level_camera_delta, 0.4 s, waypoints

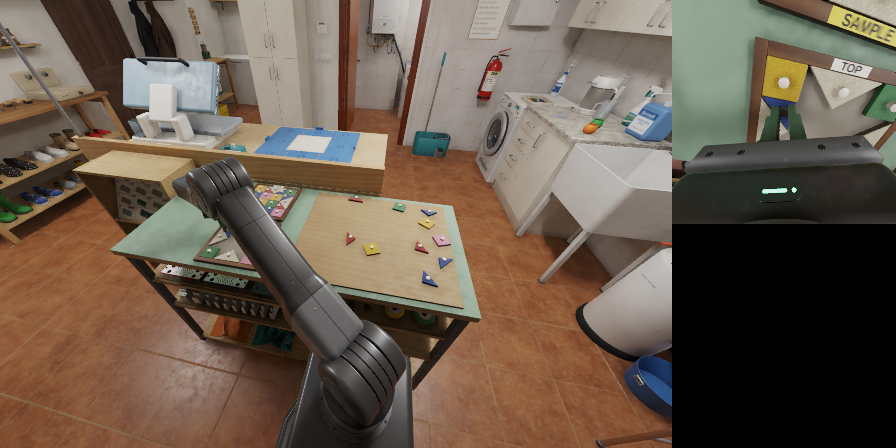R -426 637 683, 0 100 0, 99 0 11, 12. Base. Head 11 42. Camera 666, 0 67 74, 100 0 0

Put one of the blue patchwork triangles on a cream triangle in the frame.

R500500500500500500516
